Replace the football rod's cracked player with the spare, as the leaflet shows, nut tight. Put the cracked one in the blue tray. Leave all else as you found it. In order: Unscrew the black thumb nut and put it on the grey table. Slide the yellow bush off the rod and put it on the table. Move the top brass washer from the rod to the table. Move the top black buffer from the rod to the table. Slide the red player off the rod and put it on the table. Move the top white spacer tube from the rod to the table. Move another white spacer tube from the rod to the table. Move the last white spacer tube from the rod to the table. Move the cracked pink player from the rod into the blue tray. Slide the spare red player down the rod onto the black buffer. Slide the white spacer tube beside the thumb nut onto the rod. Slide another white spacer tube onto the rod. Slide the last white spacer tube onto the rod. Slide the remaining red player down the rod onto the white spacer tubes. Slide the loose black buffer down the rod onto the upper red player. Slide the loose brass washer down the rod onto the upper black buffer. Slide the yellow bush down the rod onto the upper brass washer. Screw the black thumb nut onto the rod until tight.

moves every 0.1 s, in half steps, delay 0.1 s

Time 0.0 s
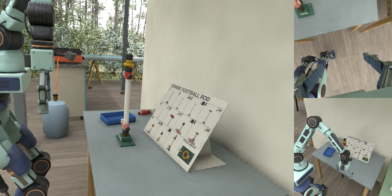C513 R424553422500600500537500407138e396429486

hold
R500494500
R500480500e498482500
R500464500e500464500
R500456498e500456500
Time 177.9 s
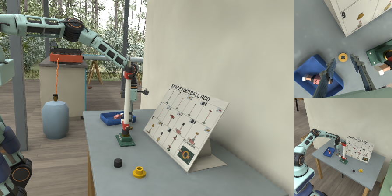C513 R484603537500600500513500401056e408488537

R502520502
R500512500
hold
R500500500
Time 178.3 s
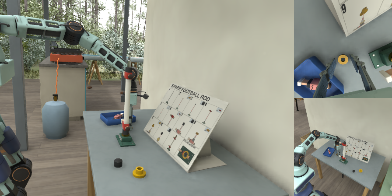C513 R484607537500600500513500401056e409491536

hold
R500500500500500500470
hold
hold
hold
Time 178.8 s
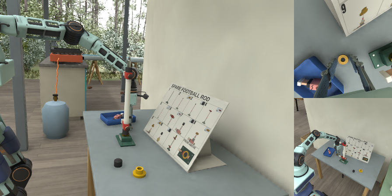C513 R484607537500600500513500401045e409491536

hold
hold
hold
hold
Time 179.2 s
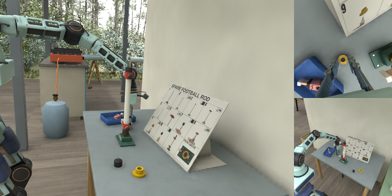C513 R484607537500600500513500401034e409491536

R500486500
R500466500
R502438500e489458509
R502414498e487444509
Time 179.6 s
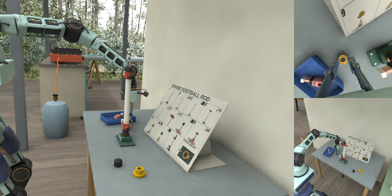C513 R484602537500600500513500401034e408489536

R502400496e486440507
R504394494e488438501
R506394494e488440497
R505392492e488442495
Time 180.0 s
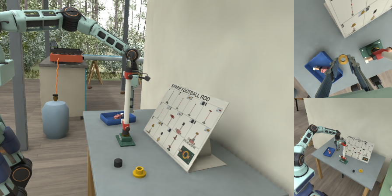C513 R485580536500600500513500401034e405475538

R503394492e487444491
R503394492e487448489
R503392490e489450487
R503394486e491452485
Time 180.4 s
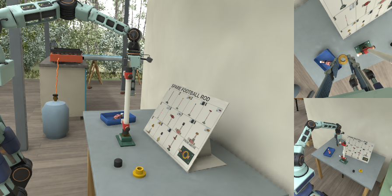C513 R486556534500600500513500401034e402462536

R503396482e493454481
R502396478e492456479
R500398470e494458474
R499400462e494458472
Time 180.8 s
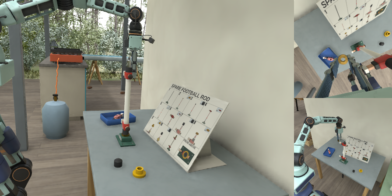C513 R486532530500600500513500401034e399451532

R496406452e496460470
R496410442e497462466
R493422430e497464464
R490434419e499466464
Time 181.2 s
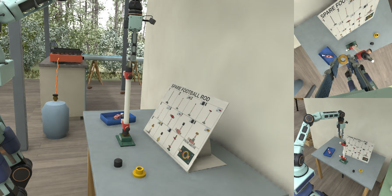C513 R485512518500600500513500401034e398442526

R489454413e499470466
R490472415e502478470
R493486434e502486478
R495494458e503492486
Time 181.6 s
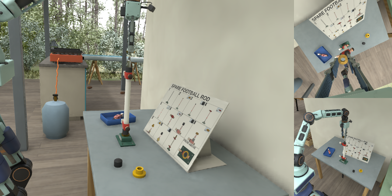C513 R483503500500600500513500401034e397435518

R499498482e502496494
R500500496500500500500
hold
hold
R500512500
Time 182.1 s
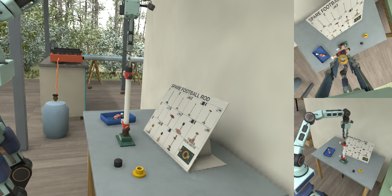C513 R483503496500600500513500401034e398434516

R498526500
R498534500
R500536500
R500538500
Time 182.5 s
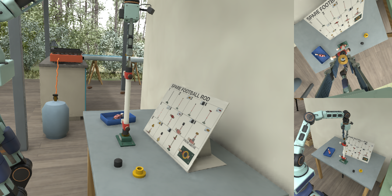C513 R483507496500600500513500401034e398435517

R500538500e505514514
R500536500
R500532500
R500522500
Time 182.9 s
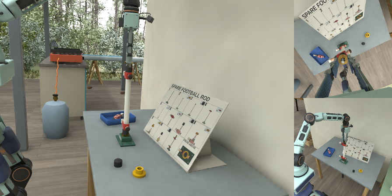C513 R483516496500600500513500401034e399437519

R500512500
hold
hold
hold
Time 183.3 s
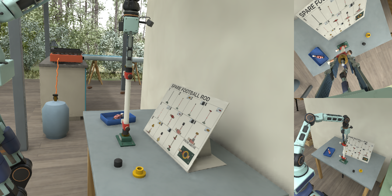C513 R483519496500600500513500401034e399438520

R500504500500500500522
hold
hold
hold
R500498500
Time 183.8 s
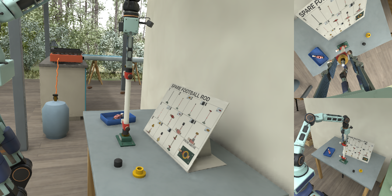C513 R483519496500600500513500401056e399438520

hold
R500492500
R500476500
R502452494
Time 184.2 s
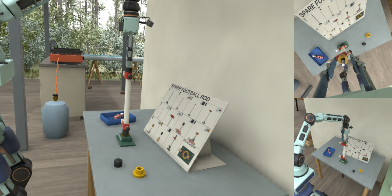C513 R483519496500600500513500401056e399438520

R505426484
R511422463
R519442436e527502456
R526478418e538514451
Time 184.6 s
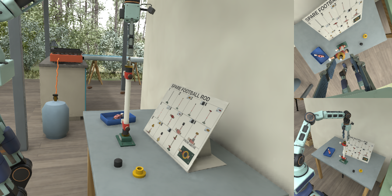C513 R484505492501600500513500401056e399434515

R531512405e546524446
R531542407
R529562412
R526574422
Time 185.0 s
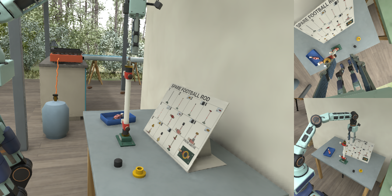C513 R491506473500600500513500401056e409440503

R523582428
R521588434
R520590440e534550471
R520592446e532556474
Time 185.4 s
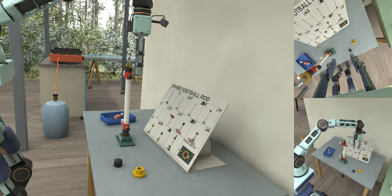C513 R496524457499600501513501401056e417448494

R516598451
R515602453
R513602457
R511604461
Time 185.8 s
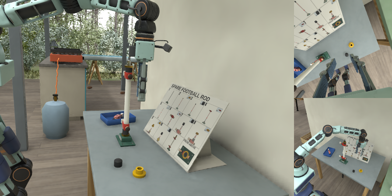C513 R500545446500600501513501401056e424461487

R511604463
R509604463e518572469
R505604464
R503602466
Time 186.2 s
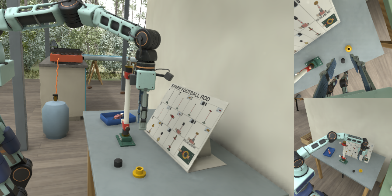C513 R502568437499600501513501401056e428476478

R503598466
R504582470
R503554480
R501528490
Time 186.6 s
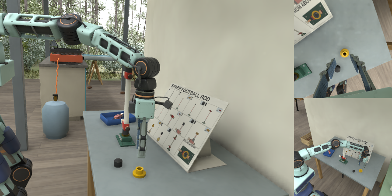C513 R503589430499600500513501401056e429491469

R500510496
R500502498
hold
hold
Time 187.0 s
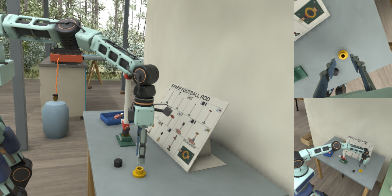C513 R503593428500600500513500401056e429494467

R500508500
R500520500
R500536500
R500546500
R500540500
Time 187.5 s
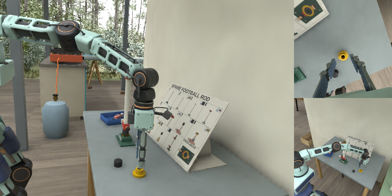C513 R503597428500600500513500401056e429498465

R500526500500500500460
R502514500
R502508500
R500504500
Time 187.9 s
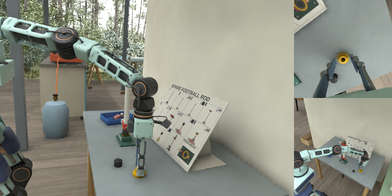C513 R503603428500600500513500401050e428504462

hold
hold
hold
hold
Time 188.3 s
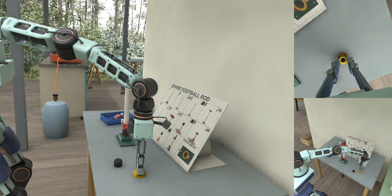C513 R503604428500600500513500401026e428504462

R500486500
R500468500
R500438504
R497416510e509438541
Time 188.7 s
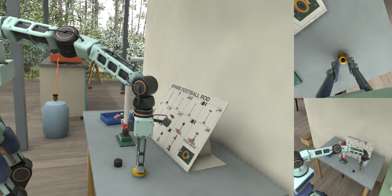C513 R503601428500600500513500401026e428500464

R496402522e508426548
R494402531e501422546
R495402536e495426546
R495402540e491436547
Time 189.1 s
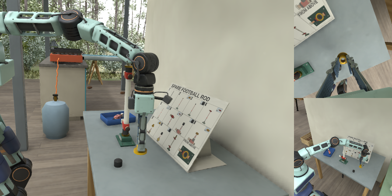C513 R502581433501600500513500401026e429484474

R495402542e487436541
R495400540e485438535
R495402538
R495404540
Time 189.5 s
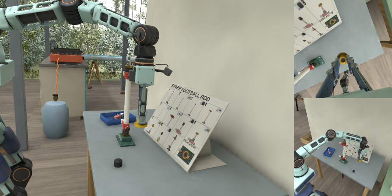C513 R501559441501600500513500401026e426469484

R491404543
R489404547
R486408553e474454534
R482416555e473458538
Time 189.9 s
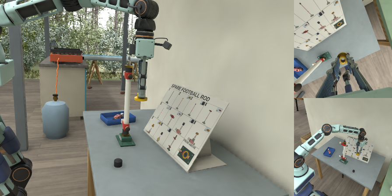C513 R499537451501600500513500401026e421456491

R481418564e469456540
R477422570
R474430576
R472436580
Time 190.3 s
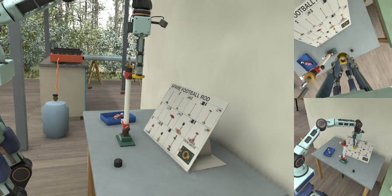C513 R495519465501600500513500401026e414446500

R470442582
R470446584e459472543
R470452580e461478541
R472460578e462480535
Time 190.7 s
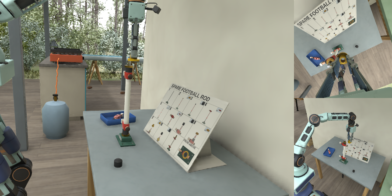C513 R488506483501600500513500401026e404437510

R478472558
R487486535
R495494514
hold
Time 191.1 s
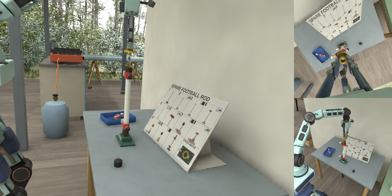C513 R483500496500600500513500401026e398434516

R500500500
hold
R500502500
R500512500
R500522500
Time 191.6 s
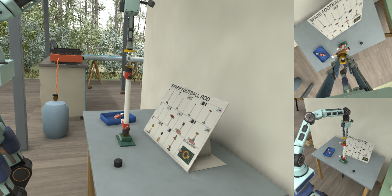C513 R483500496500600500513500401026e397434516

R500530500
R500534500
R500536500
R500534502
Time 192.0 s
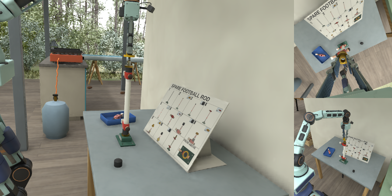C513 R483506496500600500513500401026e398435517

R500530500
R500526500
R500520500
R500512502e503508508
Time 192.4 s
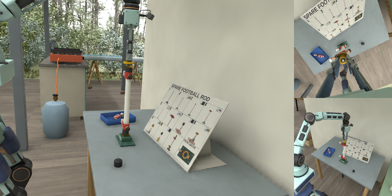C513 R483513496500600500513500401026e398436518

hold
R500502500
hold
hold
R500502500500500500530
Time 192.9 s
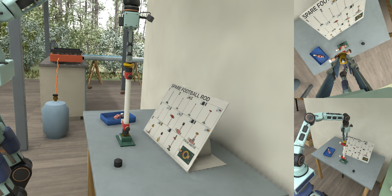C513 R483514496500600500513500401026e398437519

hold
hold
hold
hold
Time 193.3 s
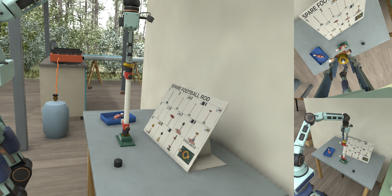C513 R483514496500600500513500401046e398437519

hold
R500492500
R500480500
R501462488500496500500
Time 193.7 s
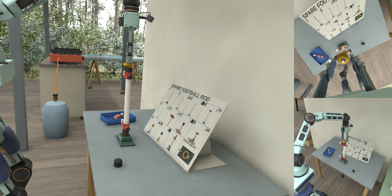C513 R483514496500600500513500401056e398437519

R500444472500488500500
R500446446500482500500
R500464418500476500500e513488457
R501496404500472500500e519496456
